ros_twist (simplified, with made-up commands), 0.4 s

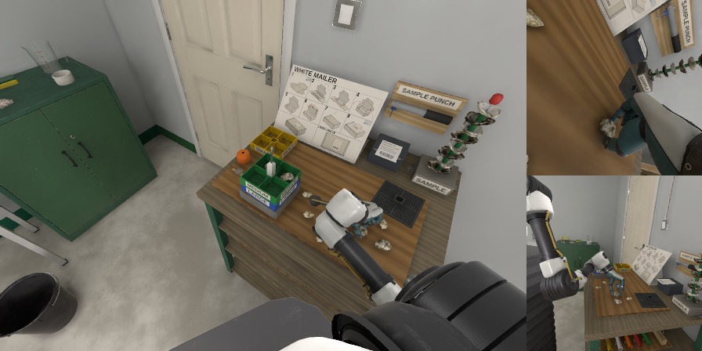R 262 -464 28, -35 -18 -92, 50 -87 -2, 17, tips 15 21 125, 15 64 125, 6 43 73, -10 40 65, -21 39 59. Base. Head -24 49. Camera 61 -36 694, 60 -26 -76, -41 -91 0

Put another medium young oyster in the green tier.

twist: {linear: {x: 0.000, y: -0.001, z: 0.014}, angular: {x: 0.00, y: 0.00, z: 0.00}}
gripper: {position: 0.002}
thumb: {thumb_x: -0.002, thumb_y: 0.003, thumb_z: -0.001}
index: {index_x: 0.000, index_y: 0.000, index_z: 0.000}
middle: {middle_x: 0.000, middle_y: 0.000, middle_z: -0.006}
ring: {ring_x: 0.000, ring_y: 0.000, ring_z: -0.006}
little: {little_x: 0.002, little_y: 0.003, little_z: -0.003}
cmd_vel: {linear: {x: 0.000, y: 0.000}, angular: {z: 0.000}}
head: {pan: 0.00, tilt: 0.00}
